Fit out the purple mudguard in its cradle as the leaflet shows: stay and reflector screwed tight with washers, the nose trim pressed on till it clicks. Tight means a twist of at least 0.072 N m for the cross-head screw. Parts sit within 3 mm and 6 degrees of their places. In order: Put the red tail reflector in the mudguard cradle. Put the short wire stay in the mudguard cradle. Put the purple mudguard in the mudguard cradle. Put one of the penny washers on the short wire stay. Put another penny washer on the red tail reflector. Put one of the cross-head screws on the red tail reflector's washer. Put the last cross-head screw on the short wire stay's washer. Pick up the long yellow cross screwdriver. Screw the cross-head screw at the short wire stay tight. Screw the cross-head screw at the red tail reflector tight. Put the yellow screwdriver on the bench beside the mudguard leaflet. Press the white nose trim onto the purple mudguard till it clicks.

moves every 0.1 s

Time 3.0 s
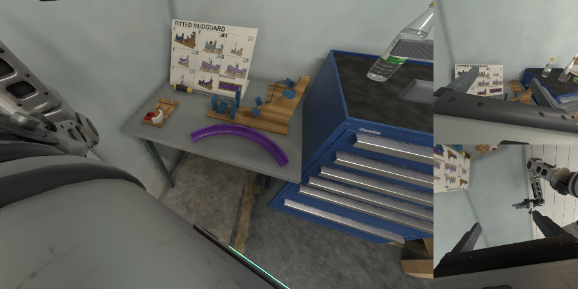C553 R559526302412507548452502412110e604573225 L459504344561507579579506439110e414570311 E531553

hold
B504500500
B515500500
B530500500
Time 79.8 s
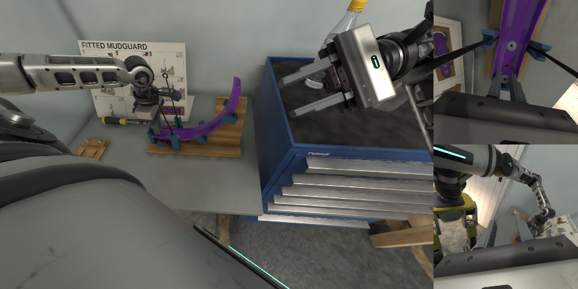C553 R526539302407526474463442573041e594559255 L446608347494600499493499400018e393533307 E531553

L513508499
L511509499
L509509500501500499500
L505508500
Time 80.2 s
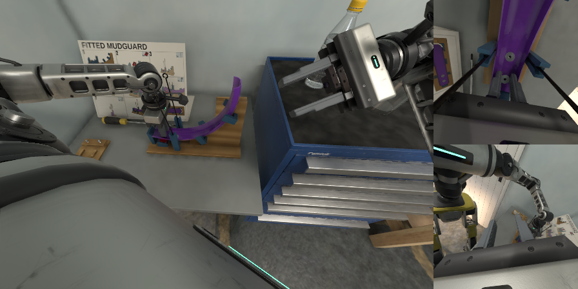C553 R526539302407526474463442573041e594559255 L451611347495600500493500400018e395539309 E531553

L501507500
L499504500
hold
hold
L500500500500500500510
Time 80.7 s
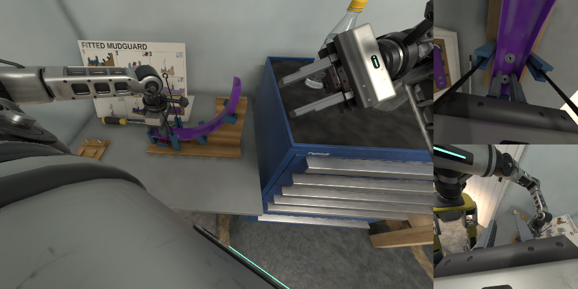C553 R526539302407526474463442573041e594559255 L451613347495600500493500400018e395539309 E531553

L500500500500500500504
hold
hold
hold
hold
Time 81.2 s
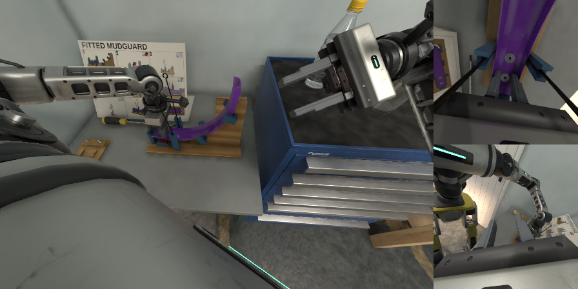C553 R526539302407526474463442573041e594559255 L451613347495600500493500400022e395539309 E531553

L501493500
L500484500
L490472501
L478465500500499500494
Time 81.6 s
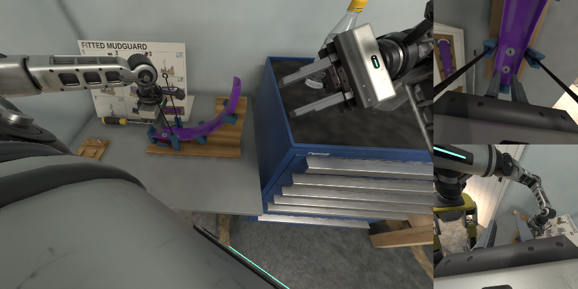C553 R526539302407526474463442573041e594559255 L448604347495600501493500400022e393535308 E531553

L468467495500493500500
L463475488501486500500
L462488484503479499500e491448468
L463498483504474498500
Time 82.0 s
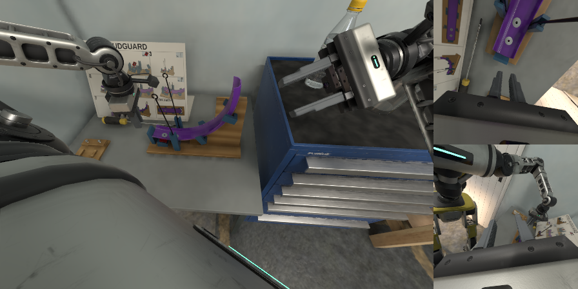C553 R526539302407526474463442573041e594559255 L432595342495600503518504402016e388512296 E531553

L464501487504471498500
L465502491503471498500
L466502495503471498500
L466502498504471498500
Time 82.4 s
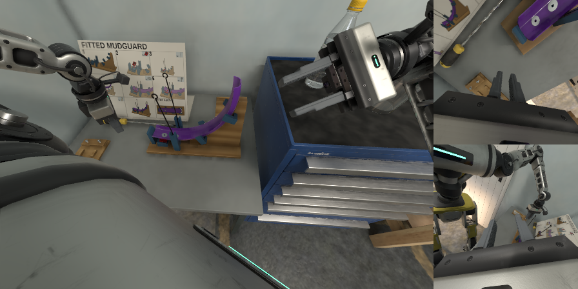C553 R526539302407526474463442573041e594559255 L416596339497600507559507420016e388500285 E531553

L466502501504471497500
L467502503503471497500
L467501504503471497500
L467501505503471496500
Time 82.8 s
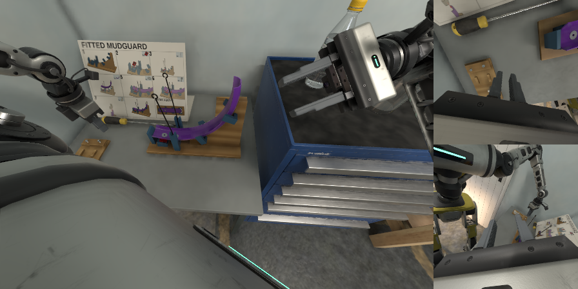C553 R526539302407526474463442573041e594559255 L402597340498599511589507454016e388496280 E531553

L467501506503471496500
L468503507503471496500
L469508509503472496500
L471514509503475496500
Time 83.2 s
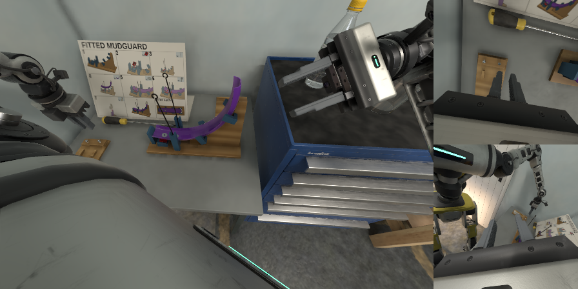C553 R526539302407526474463442573041e594559255 L387599343499599514600501496016e387498280 E531553

L480524507502484498500e495517509
L490531504501494499500
L497528503
L499520501500500501500
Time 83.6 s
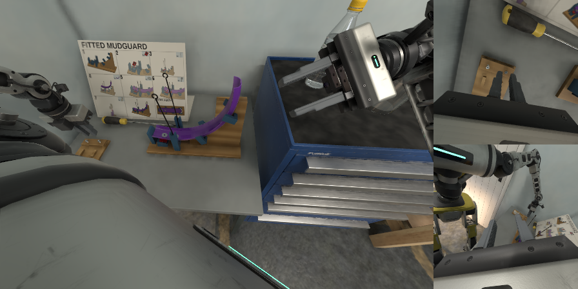C553 R526539302407526474463442573041e594559255 L383611345500599516600499506016e385505284 E531553

L500510500
hold
hold
hold
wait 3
